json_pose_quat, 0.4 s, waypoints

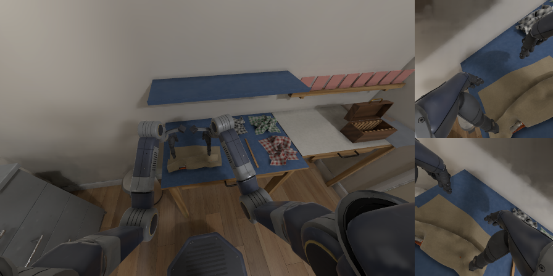R 552 -74 878, -14 12 -98, 99 6 -14, 96, tips 15 -12 123, 21 106 124, 4 106 126, -13 107 122, -28 101 104. L 560 88 878, -14 -12 -98, -99 5 14, 96, tips 15 13 123, 21 -104 125, 4 -107 126, -13 -107 122, -28 -103 103. Base. Head -9 49. Camera 111 -12 1443, 65 -10 -75, -15 -99 0
{"right": {"position": [0.552, -0.074, 0.878], "rotation": [0.095, -0.686, -0.722, 0.005], "gripper": 0.096, "thumb": [0.015, -0.012, 0.123], "index": [0.021, 0.106, 0.124], "middle": [0.004, 0.106, 0.126], "ring": [-0.013, 0.107, 0.122], "little": [-0.028, 0.101, 0.104]}, "left": {"position": [0.560, 0.088, 0.878], "rotation": [0.094, 0.688, -0.719, -0.007], "gripper": 0.096, "thumb": [0.015, 0.013, 0.123], "index": [0.021, -0.104, 0.125], "middle": [0.004, -0.107, 0.126], "ring": [-0.013, -0.107, 0.122], "little": [-0.028, -0.103, 0.103]}, "base": [0.000, 0.000, 0.000], "head": [-0.149, 0.850]}

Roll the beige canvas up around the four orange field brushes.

{"right": {"position": [0.546, -0.063, 0.873], "rotation": [0.140, -0.673, -0.726, 0.009], "thumb": [0.015, -0.011, 0.123], "middle": [0.004, 0.105, 0.125], "little": [-0.029, 0.104, 0.102]}, "left": {"position": [0.558, 0.076, 0.873], "rotation": [0.141, 0.676, -0.723, -0.010], "index": [0.021, -0.105, 0.125], "little": [-0.028, -0.105, 0.103]}, "head": [-0.151, 0.850]}
